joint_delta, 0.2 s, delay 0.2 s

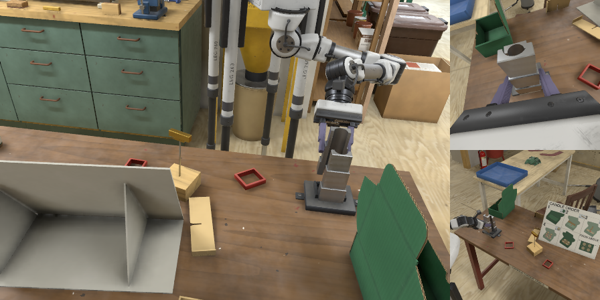R joints -67 80 81 133 127 63 -45, 749 -71 125, 72 -35 -60, -43 -90 1, 53. Torso joints 606. Base. Camera 1378 -547 609, -79 24 -56, 26 96 5

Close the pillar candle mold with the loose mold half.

R513476524487570500472490
